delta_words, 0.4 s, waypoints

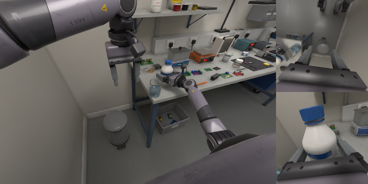R 175 397 620, -49 16 86, 87 0 50, 94. L -41 220 307, 0 100 0, -95 0 -30, 62. Camera 1320, 0 68 74, 100 0 0

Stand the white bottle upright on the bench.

R right 36 up 12 near 64 L right 0
